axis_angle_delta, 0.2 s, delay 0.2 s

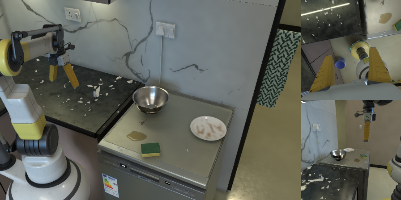R 371 155 328, 0 0 -100, 0 -100 0, 111. Camera -459 -695 1070, 72 34 -60, 43 -90 0

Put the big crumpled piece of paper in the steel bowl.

position: 0.0 0.0 -1.0
